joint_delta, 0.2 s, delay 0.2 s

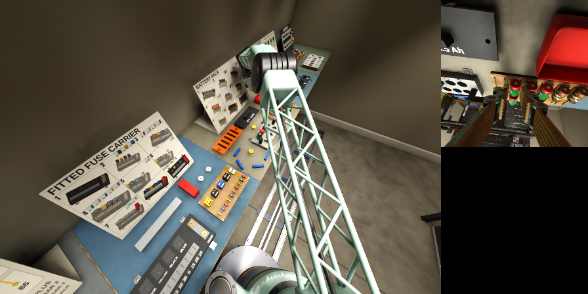R joints -37 73 40 -34 98 -47, 888 421 899, -1 -71 -71, 100 -2 0, 29. Torso joints 92. Base. Camera 41 252 1513, 50 34 -80, 57 -82 0

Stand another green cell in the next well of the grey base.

R500504500500496502501 B500500500
